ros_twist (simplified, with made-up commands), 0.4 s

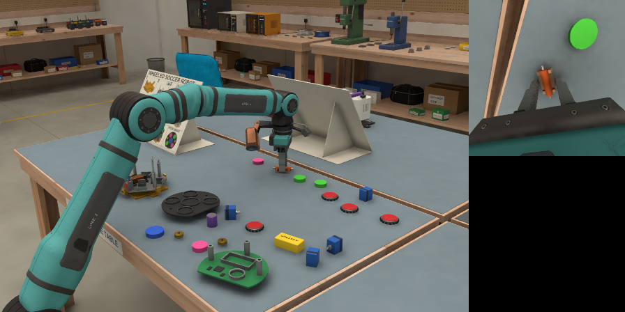R 959 99 22, 0 0 -100, -74 -67 0, 34. Base. Camera -100 -1189 670, 52 78 -34, 82 -57 -4

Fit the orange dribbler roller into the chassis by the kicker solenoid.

twist: {linear: {x: -0.001, y: 0.000, z: -0.001}, angular: {x: 0.00, y: 0.00, z: 0.00}}
gripper: {position: 0.000}
cmd_vel: {linear: {x: 0.000, y: 0.000}, angular: {z: 0.000}}
